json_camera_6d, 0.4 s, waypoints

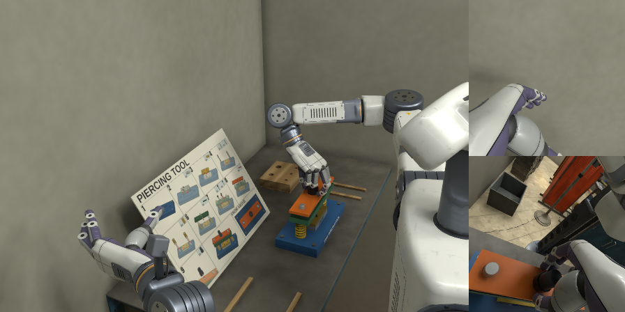R 219 88 1305, 6 89 45, 72 28 -64, 37, tips 15 21 124, 24 73 126, 6 73 125, -10 41 66, -21 39 60. L -188 101 798, -5 -56 83, 100 -9 0, 96, tips 15 12 123, 21 -106 124, 4 -106 125, -13 -107 122, -28 -104 102. Base. Camera 1632, -6 -89 -45
{"right": {"position": [0.219, 0.088, 1.305], "rotation": [0.693, -0.362, 0.624, 0.719, 0.278, -0.637], "gripper": 0.037, "thumb": [0.015, 0.021, 0.124], "index": [0.024, 0.073, 0.126], "middle": [0.006, 0.073, 0.125], "ring": [-0.010, 0.041, 0.066], "little": [-0.021, 0.039, 0.060]}, "left": {"position": [-0.188, 0.101, 0.798], "rotation": [-0.075, -0.824, -0.562, 0.996, -0.092, 0.001], "gripper": 0.096, "thumb": [0.015, 0.012, 0.123], "index": [0.021, -0.106, 0.124], "middle": [0.004, -0.106, 0.125], "ring": [-0.013, -0.107, 0.122], "little": [-0.028, -0.104, 0.102]}, "base": [0.000, 0.000, 0.000]}

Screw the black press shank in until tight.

{"right": {"position": [0.217, 0.088, 1.305], "rotation": [0.784, -0.321, 0.531, 0.618, 0.325, -0.716], "gripper": 0.025, "thumb": [0.015, 0.026, 0.124], "index": [0.024, 0.066, 0.126], "middle": [0.006, 0.065, 0.125], "ring": [-0.010, 0.041, 0.065], "little": [-0.022, 0.039, 0.059]}, "left": {"position": [-0.188, 0.101, 0.798], "rotation": [-0.075, -0.824, -0.562, 0.996, -0.092, 0.001], "gripper": 0.096, "thumb": [0.015, 0.012, 0.123], "index": [0.021, -0.106, 0.124], "middle": [0.004, -0.106, 0.125], "ring": [-0.013, -0.107, 0.122], "little": [-0.028, -0.104, 0.102]}, "base": [0.000, 0.000, 0.000]}
